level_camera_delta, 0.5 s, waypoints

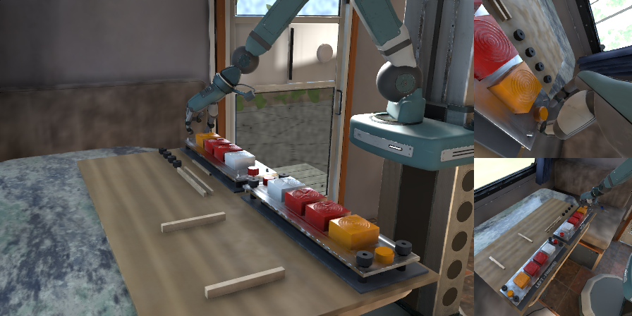R -107 294 1211, -14 93 34, -94 -1 -35, 19, tips 15 23 124, 15 70 125, 6 43 73. Base. Camera 681, 0 30 95, 100 0 0

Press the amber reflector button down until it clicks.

R488494503478528497499t500500500i500500500m499501500 B500500500
